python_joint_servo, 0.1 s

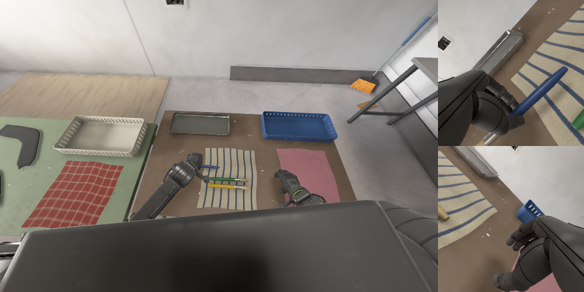R joints -54 29 3 134 -5 -35 34, 268 -272 72, 18 0 -98, 98 -1 18, 45, tips 12 10 104, 18 68 106, 3 68 105, -10 69 102, -23 70 91. L joints -3 21 -40 116 -7 -66 33, 385 63 53, 5 -1 -100, -97 25 -5, 9, tips 14 -27 105, 17 -49 107, 3 -49 105, -10 -48 102, -23 -42 92. Torso joints 838. Base. Head -5 60. Camera 117 -6 691, 50 -4 -87, -8 -100 0
right.servo_j([-0.934, 0.515, 0.050, 2.338, -0.081, -0.609, 0.589])
right.gripper.move(0.045)
right.move_thumb(0.012, 0.010, 0.104)
right.move_index(0.018, 0.068, 0.106)
right.move_middle(0.003, 0.068, 0.105)
right.move_ring(-0.010, 0.069, 0.102)
right.move_little(-0.023, 0.070, 0.091)
left.servo_j([-0.059, 0.370, -0.702, 2.033, -0.127, -1.144, 0.584])
left.gripper.move(0.009)
left.move_thumb(0.014, -0.027, 0.105)
left.move_index(0.017, -0.049, 0.107)
left.move_middle(0.003, -0.049, 0.105)
left.move_ring(-0.010, -0.048, 0.102)
left.move_little(-0.023, -0.042, 0.092)
torso.move(0.838)
base.move(0.000, 0.000, 0.000)
head.move(-0.083, 1.050)

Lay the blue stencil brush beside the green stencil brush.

right.servo_j([-0.934, 0.515, 0.050, 2.337, -0.080, -0.608, 0.589])
right.move_thumb(0.012, 0.011, 0.104)
right.move_ring(-0.010, 0.068, 0.102)
left.servo_j([-0.069, 0.193, -0.803, 1.966, -0.321, -1.189, 0.635])
left.gripper.move(0.000)
left.move_thumb(0.013, -0.046, 0.098)
left.move_index(0.016, -0.033, 0.101)
left.move_middle(0.004, -0.045, 0.103)
left.move_ring(-0.010, -0.045, 0.101)
